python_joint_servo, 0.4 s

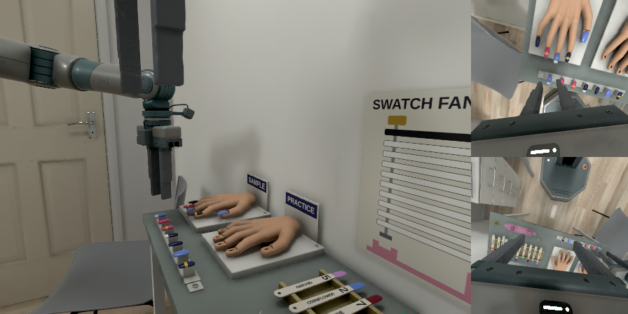R joints 116 30 -100 113 -68 85 -100, 512 -102 322, 0 0 -100, 0 100 0, 128. L joints 85 42 -96 96 -95 81 69, 632 248 88, 0 0 -100, 24 -97 0, 36. Torso joints 720. Camera 426 -408 288, 54 83 -17, 84 -55 0
right.servo_j([2.029, 0.529, -1.743, 1.978, -1.185, 1.481, -1.745])
right.gripper.move(0.128)
left.servo_j([1.489, 0.730, -1.680, 1.678, -1.652, 1.412, 1.199])
left.gripper.move(0.036)
torso.move(0.720)

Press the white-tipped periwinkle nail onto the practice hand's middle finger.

right.servo_j([2.029, 0.529, -1.744, 1.978, -1.186, 1.480, -1.744])
left.servo_j([1.504, 0.726, -1.703, 1.675, -1.642, 1.400, 0.250])
